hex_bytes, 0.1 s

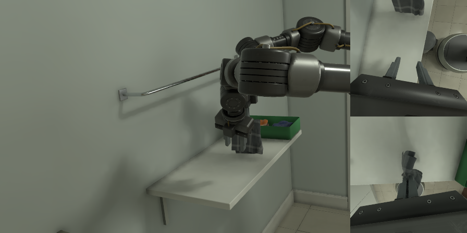R 230 379 1354, 0 100 1, 40 0 92, 3. L 150 383 1128, 4 88 48, 80 26 -54, 43. Base. Camera 1339, -3 23 97, 99 12 0

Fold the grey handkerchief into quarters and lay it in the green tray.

8048667BD7F9827778FFF8008008008008008009B9800800800
